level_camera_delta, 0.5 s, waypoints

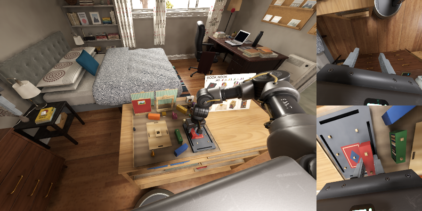R 225 651 384, 0 100 0, -99 0 -17, 25. L -445 257 182, 0 100 0, -18 0 -98, 59. Base. Head -15 47. Camera 719, 0 73 69, 100 0 0

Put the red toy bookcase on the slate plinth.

R500505500500500500475 L500500500 B500500500
